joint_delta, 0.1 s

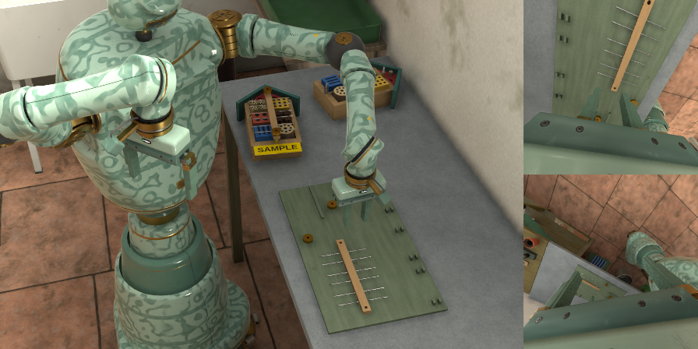R joints 148 42 -113 87 -104 135 -113, 441 -261 456, -1 0 -100, -96 -26 1, 110. L joints 102 27 -107 77 125 -92 48, 558 167 127, 0 1 -100, -47 -88 -1, 34. Torso joints 350. Base. Camera 1196 -760 1262, -53 52 -67, 71 70 -2

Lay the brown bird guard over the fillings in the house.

L463441517423481507434500 B500500500
